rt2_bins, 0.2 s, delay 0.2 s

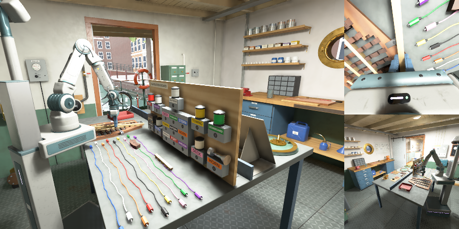R 368 -87 948, -1 0 -100, -76 -66 1, 15. Base. Camera -473 -1106 1348, 82 51 -25, 53 -85 -2

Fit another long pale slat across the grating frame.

0 144 154 120 128 126 153 254 128 128 128
